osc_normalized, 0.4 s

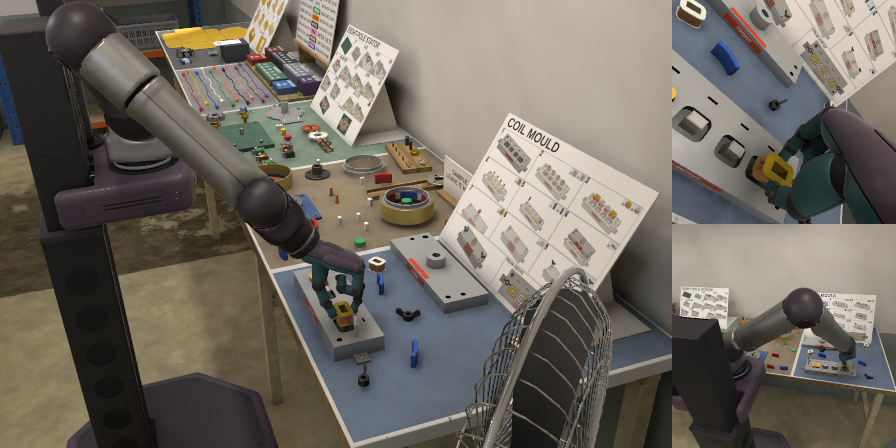R 330 -449 63, 1 -20 -98, 100 -1 1, 12, tips 16 28 124, 16 64 125, 7 45 62, -10 43 56, -22 41 51. Base. Camera 46 -1335 706, 26 85 -46, 95 -32 -4

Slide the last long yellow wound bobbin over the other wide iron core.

[-0.002, -0.002, -0.060, 0.000, 0.000, 0.000, 1.00, 0.000, 0.000, 0.000, 0.000, 0.000, 0.000, 0.000, 0.000, 0.000, 0.000, 0.000, 0.000, 0.000, 0.000, 0.000, 0.000, 0.000, 0.000]
